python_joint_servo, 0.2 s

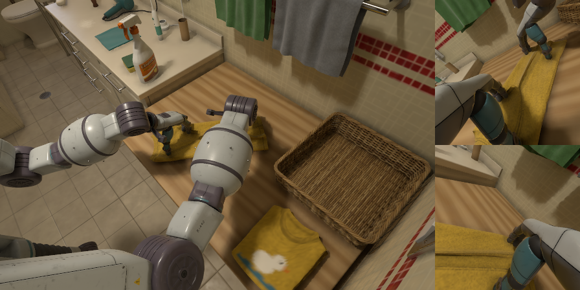R joints 54 13 -45 71 36 -58 1, 812 27 23, 1 0 -100, 82 57 1, 100, tips 22 -3 153, 29 118 155, 6 117 154. L joints 16 13 -23 115 -14 -89 47, 581 142 24, 2 1 -100, -91 -41 -2, 97, tips 21 1 153, 30 -116 155, 6 -117 154. Torso joints 550. Base. Camera 404 -467 771, 30 53 -79, 82 -57 -7
right.servo_j([0.934, 0.230, -0.792, 1.236, 0.624, -1.017, 0.020])
right.gripper.move(0.100)
right.move_thumb(0.022, -0.003, 0.153)
right.move_index(0.029, 0.118, 0.155)
right.move_middle(0.006, 0.117, 0.154)
left.servo_j([0.279, 0.225, -0.401, 2.009, -0.252, -1.545, 0.816])
left.gripper.move(0.097)
left.move_thumb(0.021, 0.001, 0.153)
left.move_index(0.030, -0.116, 0.155)
left.move_middle(0.006, -0.117, 0.154)
torso.move(0.550)
base.move(0.000, 0.000, 0.000)

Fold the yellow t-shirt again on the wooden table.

right.servo_j([0.953, 0.221, -0.799, 1.202, 0.688, -1.007, -0.061])
right.gripper.move(0.099)
right.move_thumb(0.022, -0.001, 0.154)
right.move_middle(0.006, 0.118, 0.154)
left.servo_j([0.276, 0.189, -0.413, 2.002, -0.318, -1.587, 0.862])
left.move_thumb(0.021, 0.001, 0.154)
left.move_middle(0.006, -0.117, 0.155)
